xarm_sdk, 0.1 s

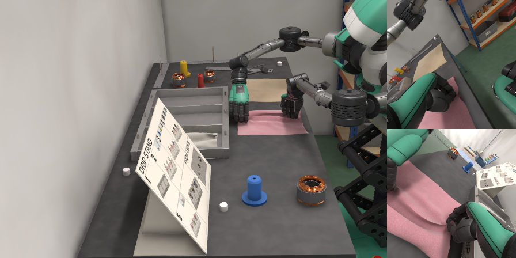R 556 -152 16, 2 1 -100, 21 98 1, 0, tips 18 50 120, 23 61 126, 4 57 124, -12 54 122, -28 56 109. L 358 -108 15, 0 -2 -100, 20 98 -2, 0, tips 15 -55 118, 19 -59 125, 4 -52 123, -13 -52 122, -28 -54 110. Base. Camera 928 1461 845, -9 -88 -46, -99 14 -7
right.set_servo_cartesian([556.5, -152.3, 15.5, 179.3, 0.8, 168.1])
right.set_gripper_position(0)
right.move_thumb(17.8, 49.7, 119.5)
right.move_index(23.2, 61.1, 125.9)
right.move_middle(4.4, 56.6, 124.3)
right.move_ring(-12.5, 54.3, 121.6)
right.move_little(-27.6, 56.2, 109.0)
left.set_servo_cartesian([358.1, -108.0, 15.0, -178.6, 0.3, 168.6])
left.set_gripper_position(0)
left.move_thumb(15.2, -54.7, 117.9)
left.move_index(18.9, -59.4, 125.4)
left.move_middle(3.7, -52.2, 122.6)
left.move_ring(-12.6, -52.4, 121.8)
left.move_little(-27.8, -54.4, 109.5)
base.move(0.0, 0.0, 0.0)

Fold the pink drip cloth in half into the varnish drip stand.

right.set_servo_cartesian([556.8, -154.0, 7.8, 179.8, 0.4, 168.1])
right.move_thumb(19.2, 68.6, 109.0)
right.move_index(20.1, 40.9, 118.0)
right.move_middle(4.8, 50.3, 121.7)
right.move_ring(-12.5, 53.4, 121.6)
right.move_little(-27.6, 55.6, 109.0)
left.set_servo_cartesian([360.5, -106.3, 8.6, -179.3, 0.1, 168.5])
left.move_thumb(17.0, -57.2, 116.8)
left.move_index(20.2, -49.0, 121.4)
left.move_middle(4.4, -50.3, 123.1)
left.move_ring(-12.6, -49.5, 121.8)
left.move_little(-27.8, -50.9, 109.5)
base.move(0.1, 0.0, 0.0)
